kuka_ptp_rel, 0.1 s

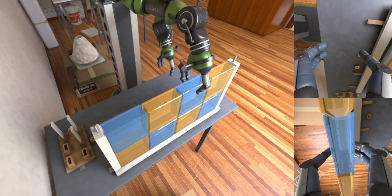R joints -13 40 48 -11 -51 -163, 744 -86 302, -2 -1 -100, -100 0 2, 47, tips 0 -33 145, 12 32 147, -12 32 147. L joints -34 -2 84 -26 -52 -136, 446 20 152, -3 0 -100, 100 -1 -3, 81, tips 0 50 145, 12 -49 147, -12 -48 146. Torso joints 835. Base. Camera 1016 -453 706, -58 34 -74, 53 85 -3

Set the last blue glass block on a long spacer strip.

R: PTP_REL {A1 0.05, A2 -0.29, A3 2.04, A4 0.29, A5 -1.71, A6 -0.47}
R: GRIP(53.2)
R: SET_thumb({thumb_x 0.0, thumb_y -2.0, thumb_z -0.7})
R: SET_index({index_x 0.0, index_y 1.5, index_z 0.1})
R: SET_middle({middle_x 0.0, middle_y 1.5, middle_z 0.1})
L: GRIP(81.6)
